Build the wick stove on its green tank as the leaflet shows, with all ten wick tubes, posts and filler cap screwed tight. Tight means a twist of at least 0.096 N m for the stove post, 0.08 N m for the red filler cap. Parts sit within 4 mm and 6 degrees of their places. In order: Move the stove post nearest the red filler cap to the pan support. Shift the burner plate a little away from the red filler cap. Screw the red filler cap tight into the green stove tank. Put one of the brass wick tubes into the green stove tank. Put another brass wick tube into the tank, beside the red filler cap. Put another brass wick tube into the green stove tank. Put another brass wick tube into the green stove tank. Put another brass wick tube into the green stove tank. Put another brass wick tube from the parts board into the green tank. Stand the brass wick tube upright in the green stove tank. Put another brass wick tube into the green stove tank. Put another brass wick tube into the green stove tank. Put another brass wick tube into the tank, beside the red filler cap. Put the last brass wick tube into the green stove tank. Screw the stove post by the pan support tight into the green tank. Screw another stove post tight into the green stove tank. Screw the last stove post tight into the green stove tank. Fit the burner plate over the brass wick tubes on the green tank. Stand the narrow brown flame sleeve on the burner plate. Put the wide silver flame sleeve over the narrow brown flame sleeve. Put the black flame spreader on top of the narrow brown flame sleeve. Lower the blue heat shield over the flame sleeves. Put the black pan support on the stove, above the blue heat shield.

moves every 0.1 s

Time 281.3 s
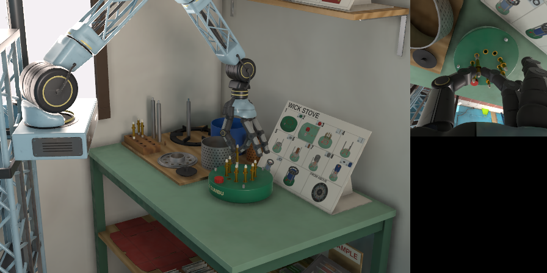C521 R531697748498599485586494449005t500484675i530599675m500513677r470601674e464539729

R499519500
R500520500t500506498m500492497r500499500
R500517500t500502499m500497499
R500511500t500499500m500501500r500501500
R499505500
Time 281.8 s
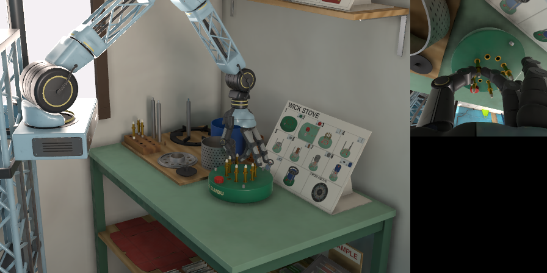C521 R531705748498599485586494449008t500483675i530599675m500514678r470601674e468544731

Rt500499500
R500501499t500499500m500501500r500499500
Rt500497500m500503500
Rt500496500m500503500
Rt500496500m500503500
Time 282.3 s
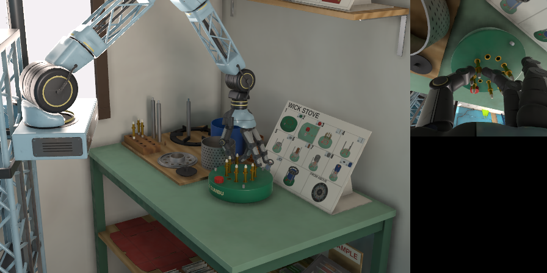C521 R531705748498599485586494449014t500480675i530599675m500517678r470600674e468544731

Rt500500501i500517489m500500501r500518488
R500500500t500504500i500525482m500496500r500525483
Ri500522484m500496500
Rt500505500m500496500
Rt500502499i500503498m500495498r500502498
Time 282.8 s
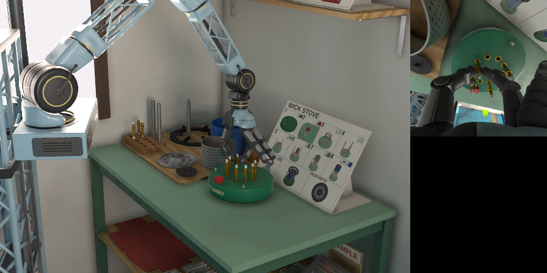C521 R531705748498599485586494449011t500482676i530625657m500516679r470624657e468544731

Rt500503498i500497503m500492496r500495504
Rt500503498i500495505r500493506
R499498500t500505498i500494505m500493498r500493506
R499496500t500505499r500494504
R499498500t500502500i500501499m500498500r500500499
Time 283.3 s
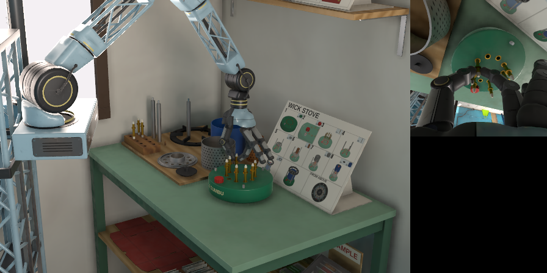C521 R531705748498599485586494449006t500483675i530618663m500512677r470616664e467544731

R500502500t500499500i500504497m500500499r500505496
R500503500m500501499
Rt500498500r500503498
Rm500501500
R500500500t500498500m500502500
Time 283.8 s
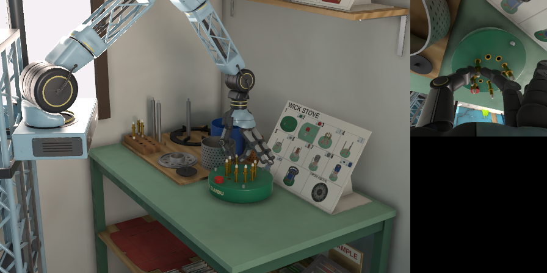C521 R530705748498599485586494449010t500481676i530622659m500514677r470621660e468544731

hold
Ri500501499m500503501r500502499
Rt500498500i500502498m500503501r500503498
R500493500m500503501r500503498
R499483500
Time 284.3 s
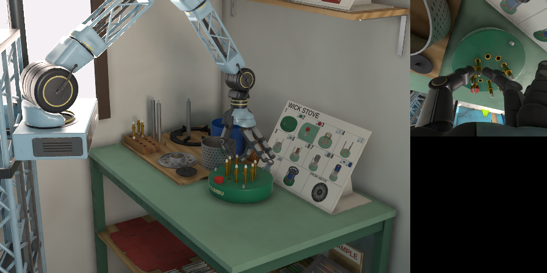C521 R531703748498599485586494449016t500479676i530624658m500518678r470624658e467544731

R497469502i500501499r500501499
R494458505
R485457513500501500500r500502498
R473463523501502500500m500501500
R465474531501503500500
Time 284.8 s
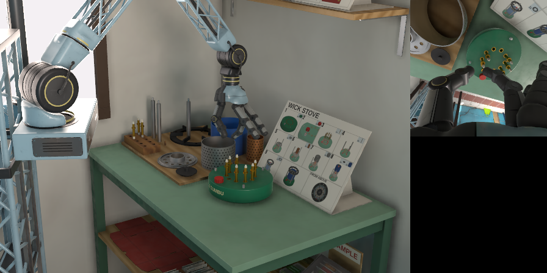C521 R522684756499599487585494447017t500479676i530624657m500519678r470622659e455531728

R461484535501504500500r500503497
R459493536501504500500
R459498537501504499500
R458500537501504499500
R458500538501503500500
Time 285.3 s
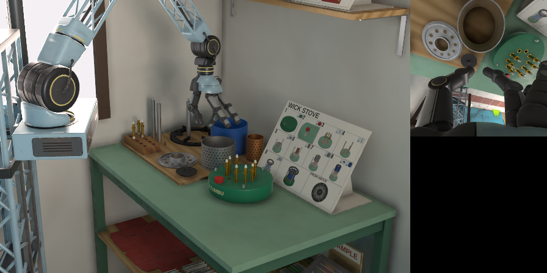C521 R499681776500599489580494441018t500478676i530624657m500519678r470622659e440525735

R458500537501503500500
R458500537501504499500
R458500538502504499500
R458501538502503500500
R459501537502504500500
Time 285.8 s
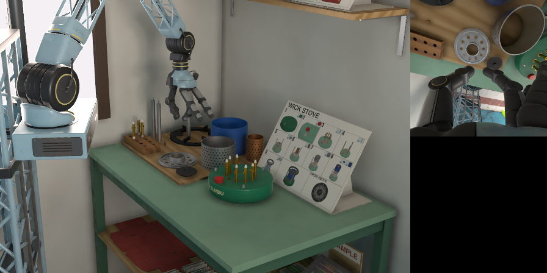C521 R476681796500600491576494435018t500478676i530624657m500519678r470622659e427525744

R458500537501504499500
R458500537501503499500
R458500537502503499500
R459500537502504499500
R458500537501504499500
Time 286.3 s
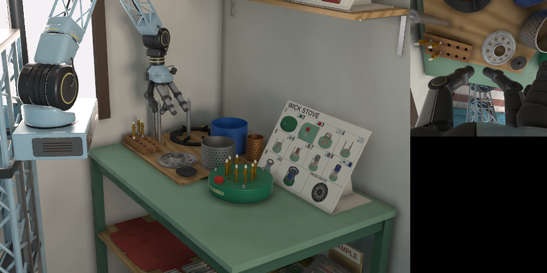C521 R456681814502600493571494430018t500478676i530624657m500519678r470622659e413527752

R457502537501504499500
R458503537502504499500
R461506534502503499500e482511515
R464510532501503499500e484513516
R471516526501502500500e486516518
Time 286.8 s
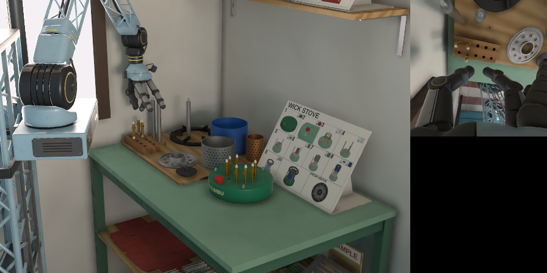C521 R432685835504600495566493425018t500478676i530624657m500519678r470622659e401533761

R477521520501502500500e488517518
R486523512
R494522505
R499514501501500500500
hold
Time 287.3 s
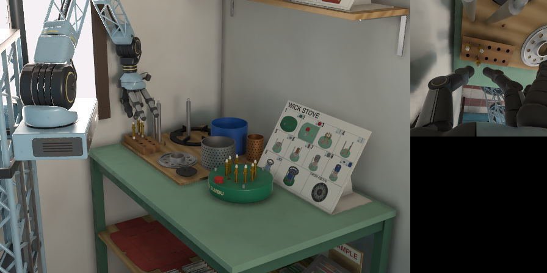C521 R427695839504600495565494424018t500478676i530624657m500519678r470622659e397540769

R500500499
hold
hold
R500504499
R501510498
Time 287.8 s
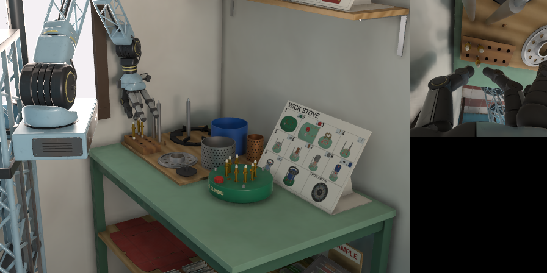C521 R427696839504600495565494424018t500478676i530624657m500519678r470622659e397541769

R501516498
R501518499r500502498
R500517499t500504500m500497500
R500515500m500496500
R500510500t500504500m500496500r500503497
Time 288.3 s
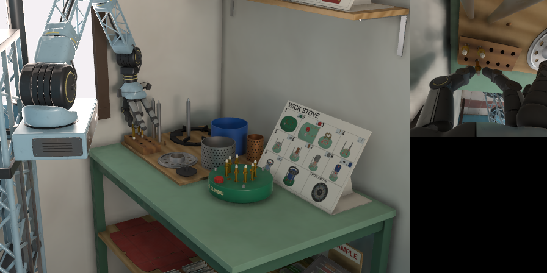C521 R427705839504600495565494424012t500481676i530624657m500517678r470621660e398546773

Rt500504500m500496500
Rt500501500m500498500
Rt500504499i500497503m500493498r500502499
R501493500t500505498i500493506m500492497r500499501
R501484499t500506498i500493506m500491497r500495504
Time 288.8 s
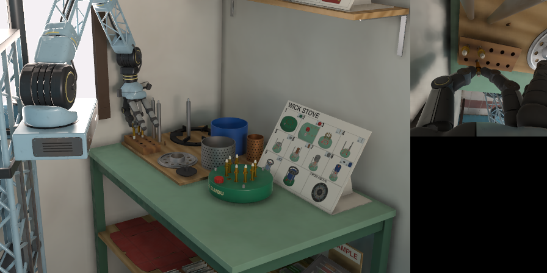C521 R427704839504600496565494424006t500484675i530620661m500513678r470621660e398546773

R501472498t500507497i500492506m500491496r500492506
R503463497t500508497i500492506m500490496r500493506
R513465488500501500500i500492506m500489495r500492506
R526475477500502500500i500492505r500492505
R536484469500503500500i500492505
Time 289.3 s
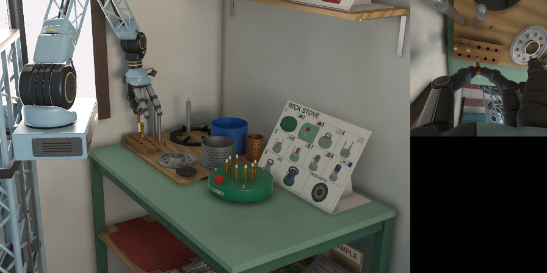C521 R435688832504600496563494423005t500484675i530608670m500513677r470608670e400535763

R540488467499503500500i500493504r500495503
R542490465499503500500i500493504r500493504
R542491465500504500500
R542490465500504500500i500495502
R541490465499503500500i500496502r500497501
